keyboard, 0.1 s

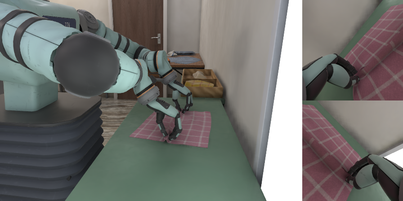R 44 285 596, -1 100 0, 96 1 -28, 0, tips 13 34 103, 17 47 104, 4 48 104. L 110 285 809, -2 100 0, -96 -2 28, 1, tips 13 -34 103, 17 -47 104, 3 -47 104. Base. Camera 297, 0 29 96, 100 1 0

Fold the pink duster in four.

R> a1 r3 x1 L> r4 x1
